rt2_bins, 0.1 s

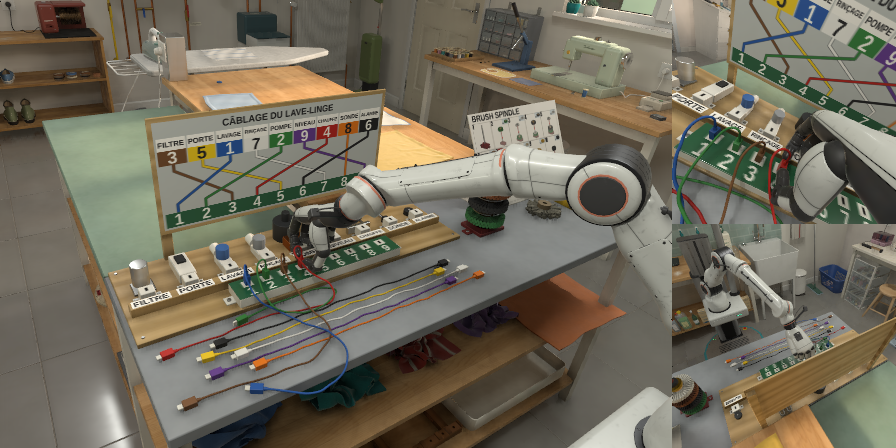R 804 316 44, 4 19 -98, 100 -3 4, 6, tips 24 47 154, 25 85 156, 9 64 90, -14 61 80, -31 60 72. Base. Camera -19 811 727, 70 -50 -51, -55 -83 6

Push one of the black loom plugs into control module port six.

0 127 127 134 128 128 128 232 128 128 128 128 128 128 128 129 130 128 126 134 127 129 129 128 128 128
